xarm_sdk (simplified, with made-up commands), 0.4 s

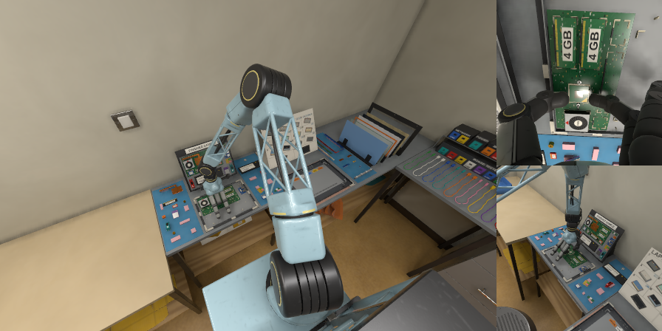R 648 65 21, 2 0 -100, -100 -3 -2, 32, tips 0 -29 158, 30 123 159, 0 26 160, -30 125 157. Base. Camera 12 168 935, 62 -30 -72, -44 -90 0
arm.set_servo_cartesian([647.7, 64.5, 20.7, -178.8, -0.3, -88.1])
arm.set_gripper_position(178)
arm.move_thumb(0.0, -29.1, 157.8)
arm.move_index(30.3, 123.0, 158.6)
arm.move_middle(0.0, 26.2, 160.4)
arm.move_ring(-30.3, 124.7, 157.0)
base.move(0.0, 0.0, 0.0)

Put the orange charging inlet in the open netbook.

arm.set_servo_cartesian([647.7, 96.2, 35.0, -178.8, -0.3, -88.1])
arm.set_gripper_position(102)
arm.move_thumb(0.0, -22.9, 157.8)
arm.move_index(30.3, 124.6, 157.1)
arm.move_middle(0.0, 17.7, 160.4)
arm.move_ring(-30.3, 124.0, 157.0)
